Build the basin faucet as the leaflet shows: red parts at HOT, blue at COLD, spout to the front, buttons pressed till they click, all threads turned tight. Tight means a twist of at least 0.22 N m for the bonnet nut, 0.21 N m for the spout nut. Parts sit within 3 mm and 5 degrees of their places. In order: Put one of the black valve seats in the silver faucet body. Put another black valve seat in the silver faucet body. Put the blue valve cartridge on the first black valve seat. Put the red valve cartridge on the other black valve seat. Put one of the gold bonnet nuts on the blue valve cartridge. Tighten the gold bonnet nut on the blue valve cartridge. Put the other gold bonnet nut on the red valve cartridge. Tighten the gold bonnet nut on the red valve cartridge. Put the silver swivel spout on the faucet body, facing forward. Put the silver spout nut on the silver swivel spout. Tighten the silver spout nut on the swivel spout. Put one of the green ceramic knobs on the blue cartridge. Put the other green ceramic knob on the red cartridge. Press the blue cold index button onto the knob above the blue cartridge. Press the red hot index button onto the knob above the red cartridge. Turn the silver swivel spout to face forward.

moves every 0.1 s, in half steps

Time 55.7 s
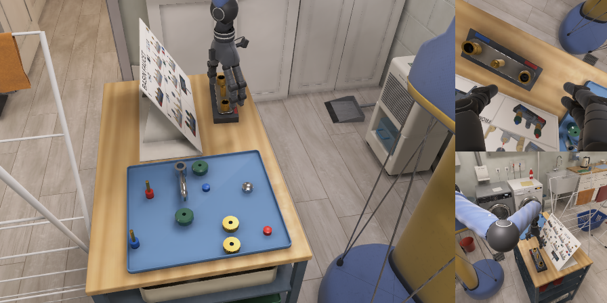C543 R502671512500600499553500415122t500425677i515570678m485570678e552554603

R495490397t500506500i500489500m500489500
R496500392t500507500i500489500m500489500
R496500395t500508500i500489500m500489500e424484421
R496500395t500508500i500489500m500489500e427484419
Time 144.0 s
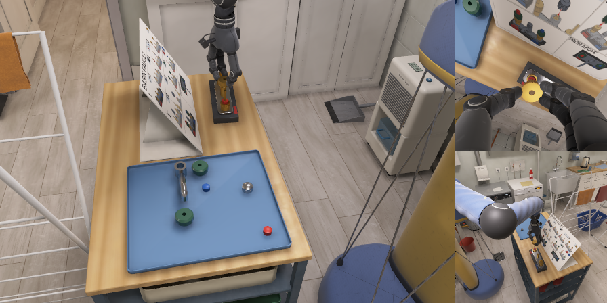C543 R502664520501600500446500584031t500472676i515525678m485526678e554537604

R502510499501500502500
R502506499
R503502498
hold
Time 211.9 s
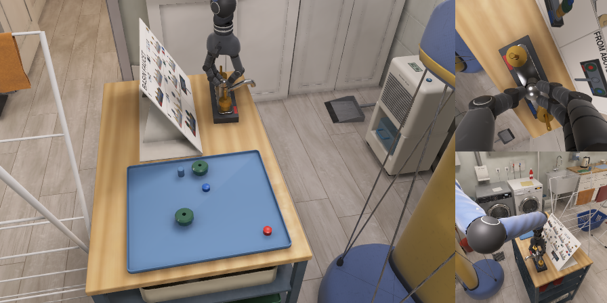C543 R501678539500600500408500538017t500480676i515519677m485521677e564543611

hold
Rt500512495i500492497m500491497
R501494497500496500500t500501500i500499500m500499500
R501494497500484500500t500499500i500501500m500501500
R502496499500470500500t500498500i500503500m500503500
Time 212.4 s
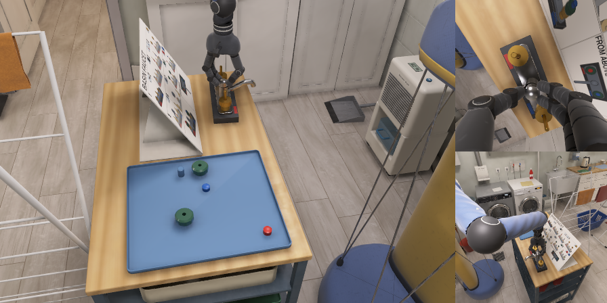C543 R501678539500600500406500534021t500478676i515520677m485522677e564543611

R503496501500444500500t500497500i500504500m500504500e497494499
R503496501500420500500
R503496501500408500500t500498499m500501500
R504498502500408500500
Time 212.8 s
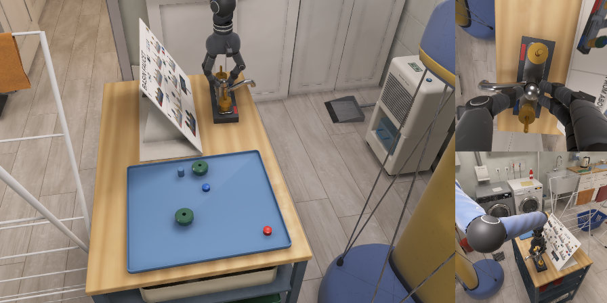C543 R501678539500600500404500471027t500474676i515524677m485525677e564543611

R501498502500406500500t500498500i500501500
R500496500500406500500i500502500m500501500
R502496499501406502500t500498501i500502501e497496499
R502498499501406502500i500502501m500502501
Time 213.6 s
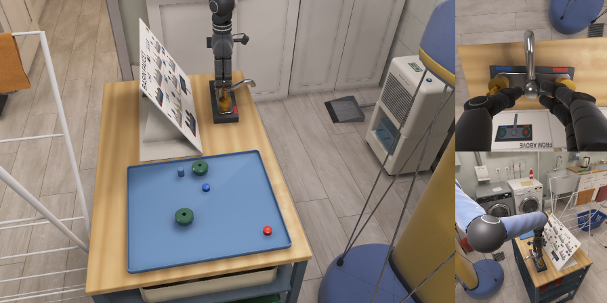C543 R500678540500600500515500401032t500472677i515526678m485527678e564542611

R502498499500408500500e495494498
R501496497500406500500
R500494496500406500500
R502498496500408500500
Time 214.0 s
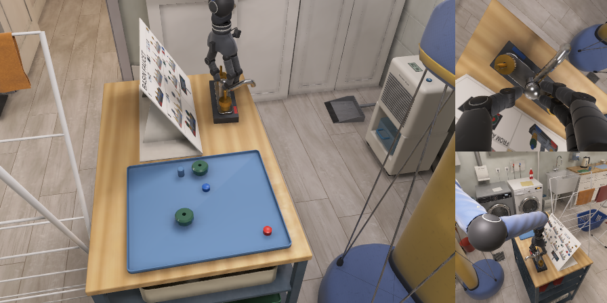C543 R500678539501600500576499435032t500472677i515527678m485527678e563542610

R501496497500408500500
R501496497500408500500
R502498496500408500500e495496498
R503498498500408500500
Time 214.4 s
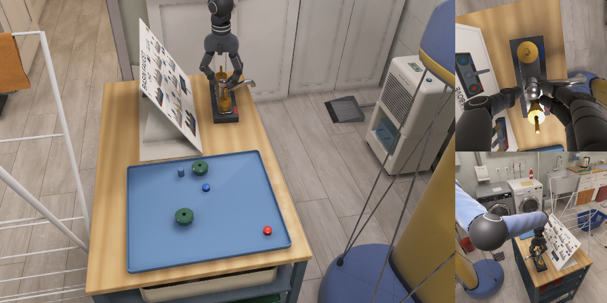C543 R499678539501600500600499500032t500472677i515527678m485527678e562542610

R502494496501406502500
R505496497500406500500
R503496498500408500500
R503498498500408500500e497496499
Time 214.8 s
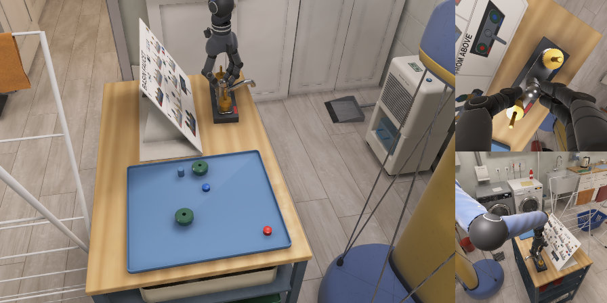C543 R500678539500600500575500566032t500472677i515527678m485527678e562542610

R505498497500408500500
R502496496500406500500
R503496498500408500500
R503496498500408500500
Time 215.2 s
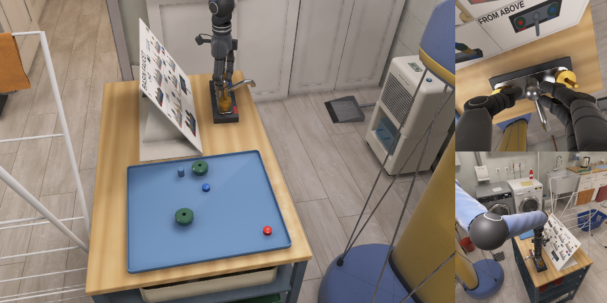C543 R500678538500600500515500599032t500472677i515527678m485527678e562541610

R506496499500408500500e501496502
R506496499500406500500
R503496498500420500500
R504498500500454500500
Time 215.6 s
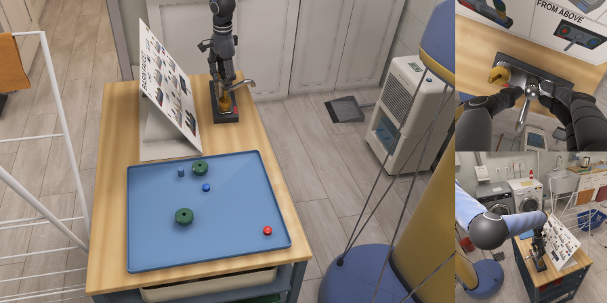C543 R500678538500600500453500588032t500472677i515527678m485527678e562541610

hold
hold
Rt500502500i500498500m500498500
R503496498500502500500t500505500i500495500m500494500
R503496498500504500500
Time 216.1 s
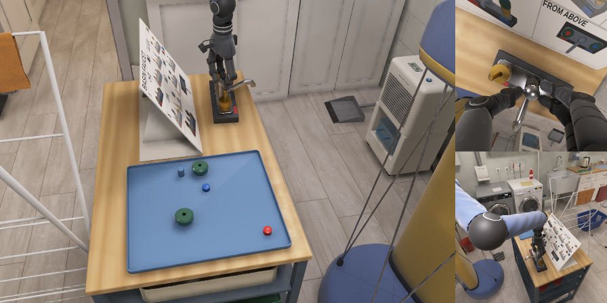C543 R500678538500600500452500588028t500474677i515525678m485525678e563541610

R502498499500508500500t500505500i500495500m500494500
R502498499500516500500t500502499i500498499m500498499
R502496499500528500500t500509496i500493497m500492497
R502496499500556500500t500513495i500491497m500489496
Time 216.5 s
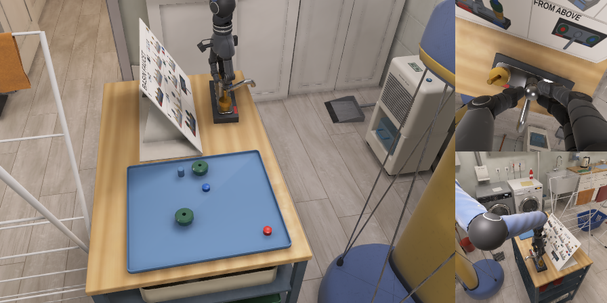C543 R500678538500600500463500593021t500478676i515520677m485522678e563541610

R501496497500580500500t500516494i500490497m500487496e495498498
R501496497500590500500t500519492i500487495m500485494
R501496497501594502500t500520491i500486494m500484493
R502496499501592502500t500521491i500484494m500482493
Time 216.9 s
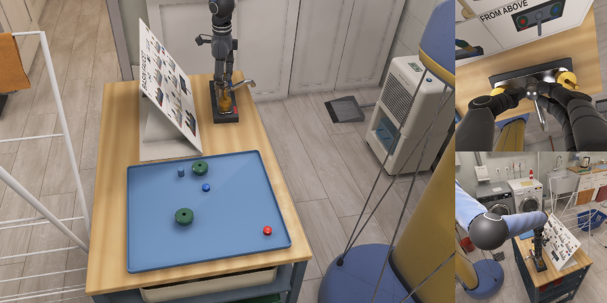C543 R500678538500600500528500596017t500480675i515519677m485521677e562541610

R502496499500592500500t500520491i500485494
R502496499500594500500e498498501
R502496499500594500500
R502496499500592500500
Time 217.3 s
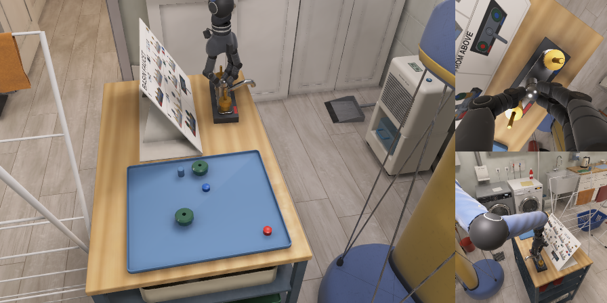C543 R499678539500600500584500554017t500480675i515519677m485520677e562541610

R502496499501592502500
R502496499501592502500
R503496498500594500500e498496501
R503496498500594500500
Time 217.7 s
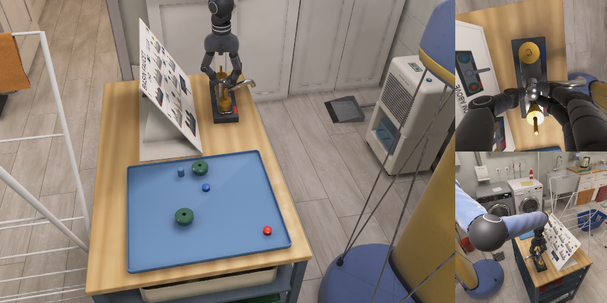C543 R500678539500600500599500486017t500480675i515519677m485520677e563541610

R503496498501592502500
R503496498501594502500
R503496498500592500500
R502496496498592501500
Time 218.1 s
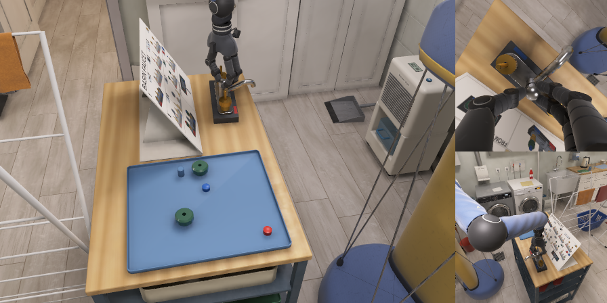C543 R500678540500600500566500425017t500480675i515519677m485520677e563542610

R502496496500592500500
R502496496500594500500e497500499
R502496496501594502500
R502496496501592502500
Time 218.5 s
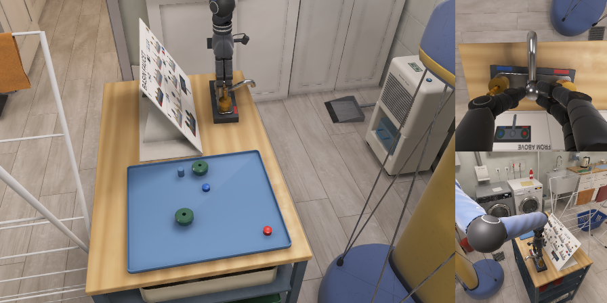C543 R500679540500600500501500400017t500480675i515519677m485520677e564542611

R502496496500592500500
R502496495500592500500e497500499
R502496495501594502500
R502496495501592502500
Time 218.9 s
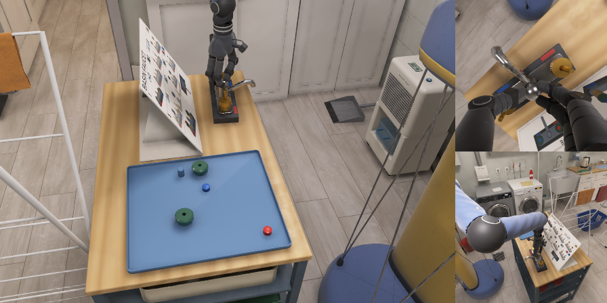C543 R501679539500600500436500423017t500479675i515519677m485520677e564543611

R502496496498594501500
R501496497498594501500e497496499
R501496497500594500500
R500496496500592500500
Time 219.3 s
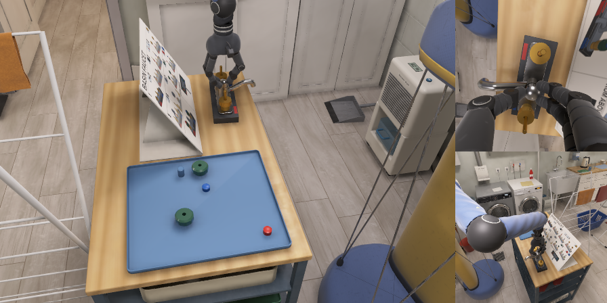C543 R501679539500600500401500484017t500479675i515519676m485520677e564542611

R500496496501592502500
R501496497501580502500
R501496497500546500500
R501494497500514500500
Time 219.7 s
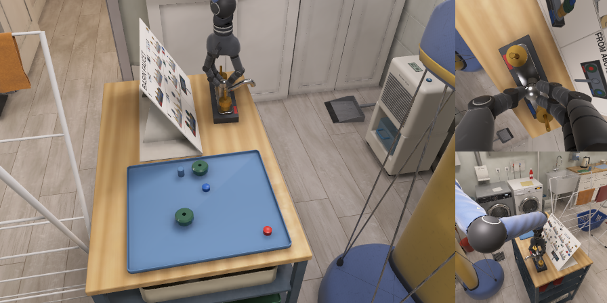C543 R501679539500600500408500538017t500479675i515519676m485520677e564543610

hold
hold
Rt500514494i500491497m500489496
R502496499500496500500t500503499i500498499m500497499
R502496499500484500500t500499500i500501500m500501500
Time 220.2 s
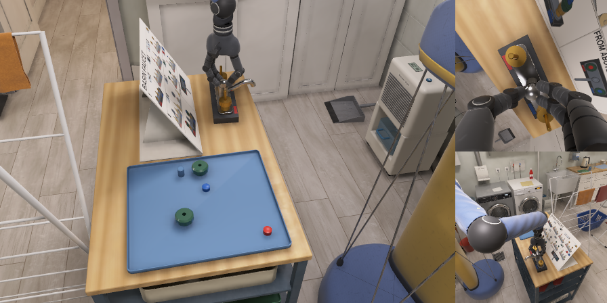C543 R501679539500600500408500538018t500478676i515519677m485520677e564543610

R502496499500470500500t500498500i500502500m500502500
R502496499500444500500t500497500i500503500m500504500
R503496501500418500500i500503500
R504498502500408500500e501496502
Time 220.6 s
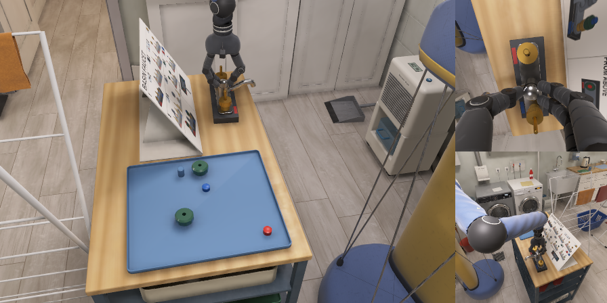C543 R500678539500600500400500497025t500474676i515522677m485523677e564543611

R503498501500406500500
R502496499500404500500t500499500i500502500m500502500
R503496501500406500500t500499500
R503496501500408500500i500502500
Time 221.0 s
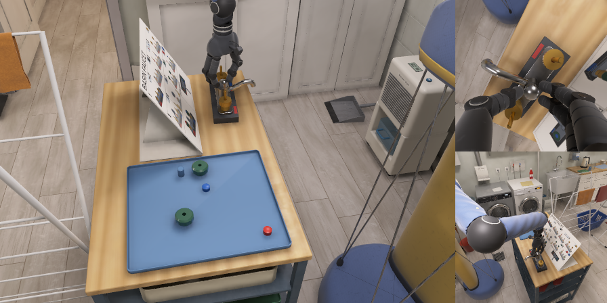C543 R500679539500600500427500432028t500474676i515524677m485525678e564543611

R502496499500406500500t500498500i500502501e495492498
R499496498500406500500i500502501m500501500
R497496499500404500500i500502501
R502498499500406500500t500499501
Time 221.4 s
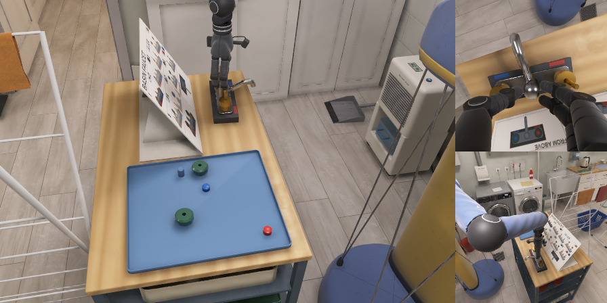C543 R500679539500600500491500400031t500472676i515526678m485526678e564542610

R502496499500408500500
R502496499500406500500
R501496497500406500500
R501496497500406500500
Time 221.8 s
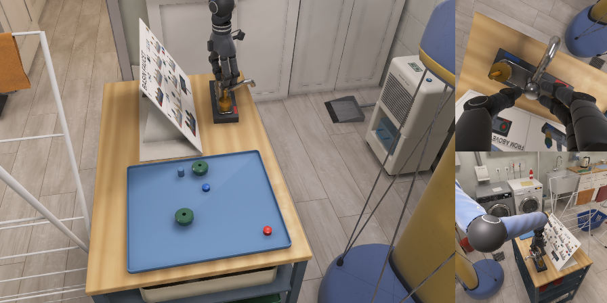C543 R500678539501600500558499419033t500471677i515526678m485527678e564542610

R501498497500406500500e491494496
R502498496501406502500
R500494496501406502500
R503496498500406500500
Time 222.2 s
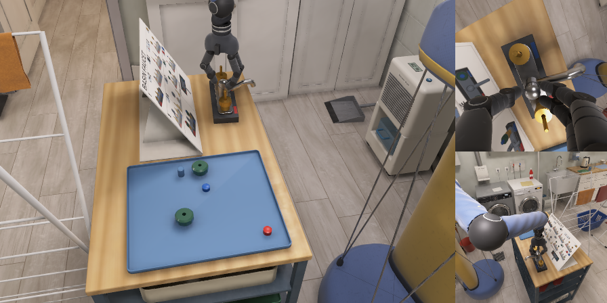C543 R499678539500600500598500478033t500471677i515526678m485527678e563542610

R503498498500406500500
R503498498500406500500
R502496496500406500500e497498499
R502496496500410500500
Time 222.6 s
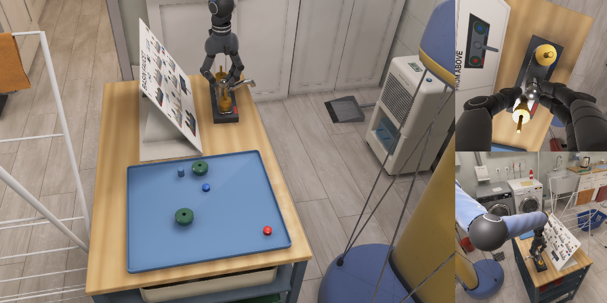C543 R499679539500600500588500548033t500471677i515526678m485527678e562542610

R502496496500442500500
R503496498500480500500
R503496498500496500500
hold
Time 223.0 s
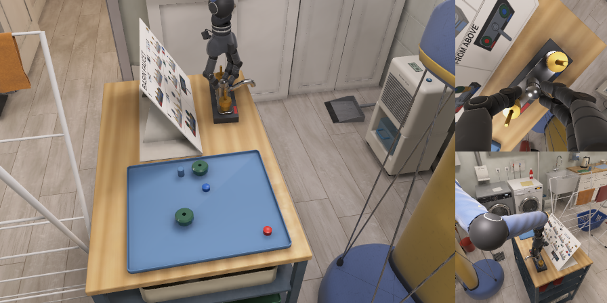C543 R500678538500600500572500569033t500471677i515526678m485527678e562541610

Rt500504499i500497500m500498500
R502496499500502500500t500506499i500495500m500496500
Rt500506500
R503498498500504500500t500504500i500495500m500496500
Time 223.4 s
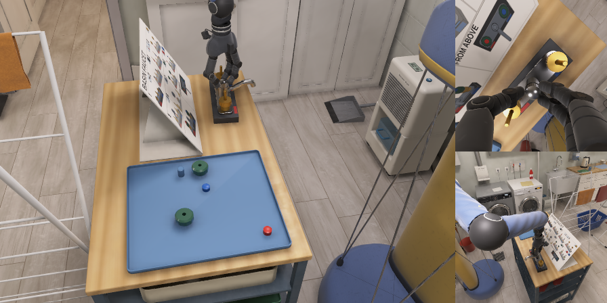C543 R500678538500600500573500568024t500477676i515523678m485524678e562541610

R503498498500506500500t500504500i500501500m500496500
R502496499500514500500t500505500i500501500m500496500
R502496499501528502500t500504499i500496499m500498500
R503498501501554502500t500512495i500487496m500490497
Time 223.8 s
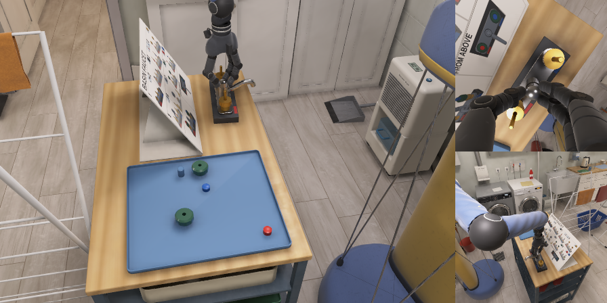C543 R499678538500600500584500555021t500479677i515523678m485523678e562542610

R503498501500580500500t500518492i500482494m500485494e498496501
R503496501500592500500t500521490i500482493m500482493
R502496499500594500500t500524488i500480492m500481492
R504496500500594500500t500527486i500478491m500479491
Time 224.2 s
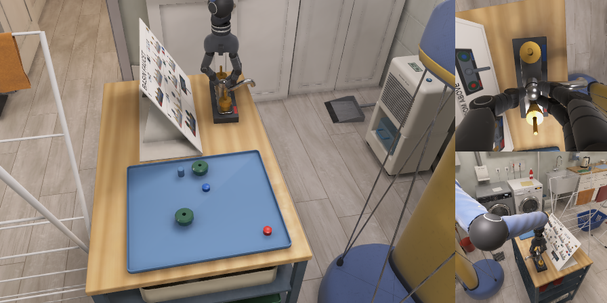C543 R499679539501600500599499488017t500480676i515520677m485521677e562542610

R504496500501596502500
R503496498501594502500
R503496498500596500500e498496501
R505496497500596500500
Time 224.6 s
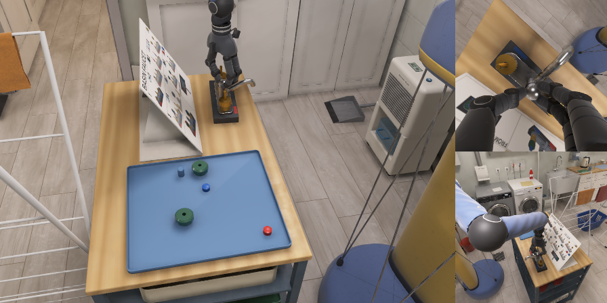C543 R500679540501600500566500425017t500480676i515520677m485520677e563542610

R505496497501594502500
R505496497501596502500
R504496495498596501500
R504496495498596501500
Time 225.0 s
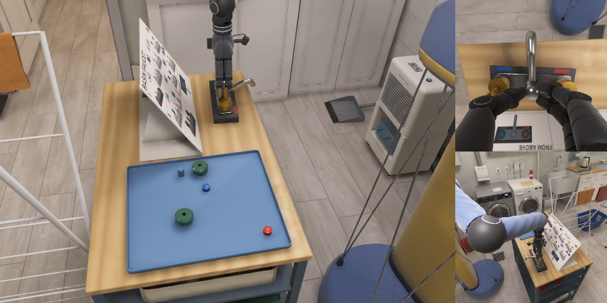C543 R500679540500600500499500400017t500480676i515520677m485520677e564542611

R504494495500594500500e497498499
R503494494500594500500
R502496495501596502500
R502494495501596502500
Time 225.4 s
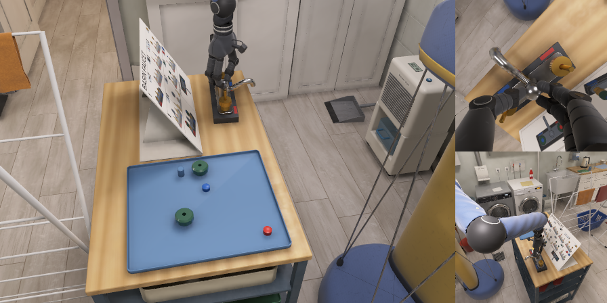C543 R501679540500600500433500426017t500480676i515520677m485520677e564543611

R502494495500594500500
R502494495500594500500
R502496495501596502500e494498497
R500496496501596502500
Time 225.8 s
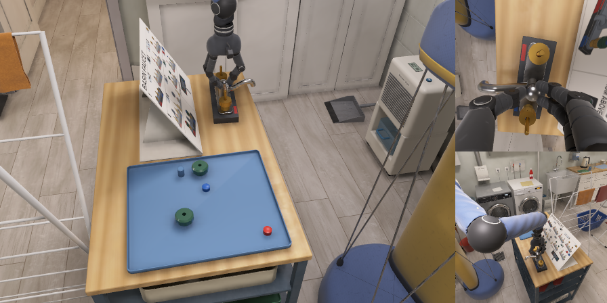C543 R501679539500600500402500480016t500480676i515517677m485521677e564543610

R499494498500582500500i500483493m500477491
R499494503500564500500i500487494
R500496504500546500500i500489495m500474489
R500496504501530502500
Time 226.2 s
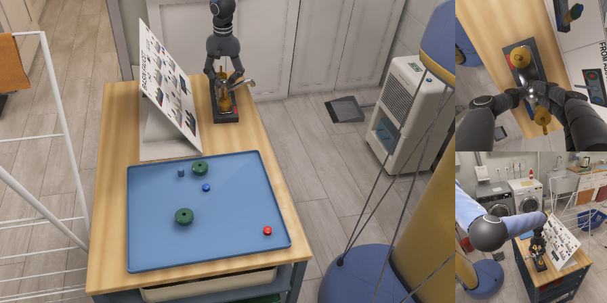C543 R501679537500600500405500531014t500481675i515511675m485524678e563543610

R501496506501516502500i500492496m500473489
hold
R502496508500502500500
hold
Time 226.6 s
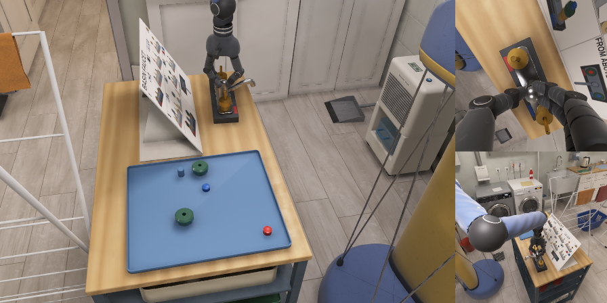C543 R500679537500600500406500535013t500481675i515510675m485524678e563543610

Rt500522490i500495498m500477491
Rt500509497i500498500m500491498
Rt500499500i500501500m500501500
Rt500498500i500502500m500502500
Rt500498500i500504500m500503500
R506498506t500498499i500505500m500504500
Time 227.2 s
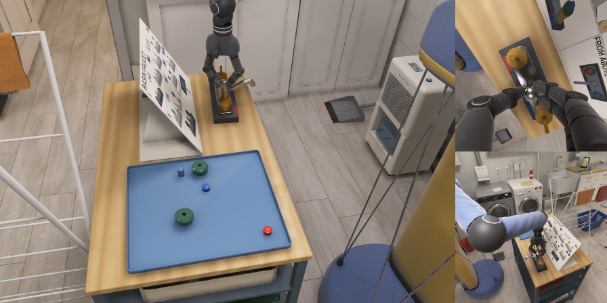C543 R500678538500600500407500536020t500476676i515512675m485526678e564543610

Rt500496500i500512502m500503500
Rt500496500i500514502m500501500
Rt500496501i500514502m500499500
Rt500498501i500507502
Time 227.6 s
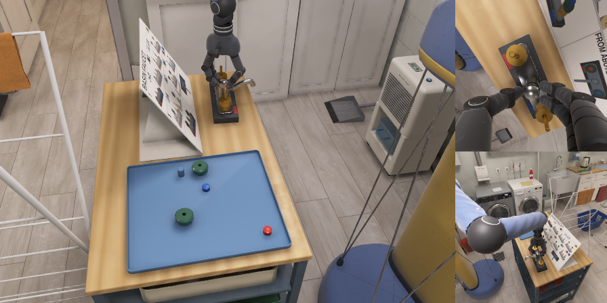C543 R501679539500600500407500536032t500472676i515527677m485528678e564543611

Ri500501501
hold
hold
R503478501t500497500i500502500m500504500
